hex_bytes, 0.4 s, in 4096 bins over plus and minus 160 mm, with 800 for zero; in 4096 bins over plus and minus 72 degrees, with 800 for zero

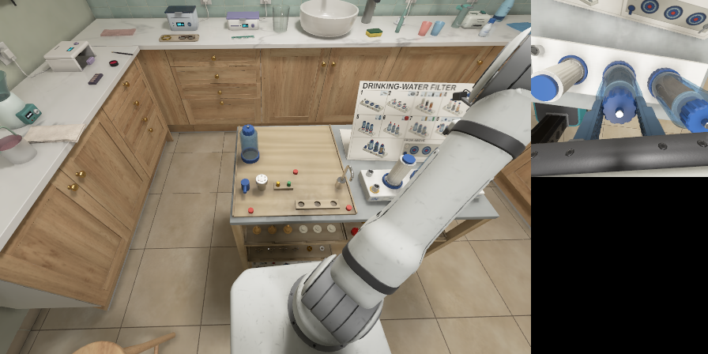R 569 511 486, 1 100 0, 96 0 27, 41. Base. Camera 702, 0 79 61, 100 0 0

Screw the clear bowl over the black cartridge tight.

800800800800800800838800800800
